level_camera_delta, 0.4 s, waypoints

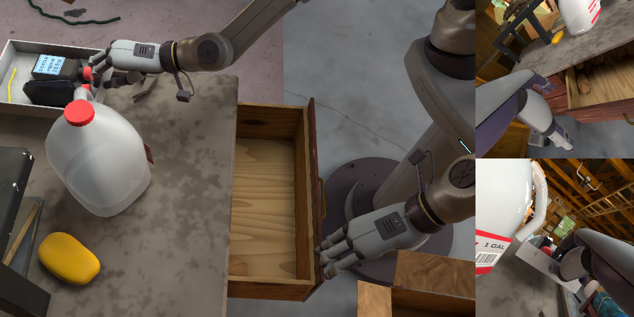R -243 734 591, -62 79 2, -79 -62 2, 1, tips 17 50 135, 24 69 138, 5 67 137, -11 28 71. L 251 736 240, 0 100 0, 95 0 32, 106, tips 17 12 136, 28 -115 137, 5 -116 138, -18 -116 134. Camera 1054, 5 87 49, 100 -6 0

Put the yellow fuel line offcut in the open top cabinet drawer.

R500496502500500501499t503521490i499488497m500489494r500500499 L500500500
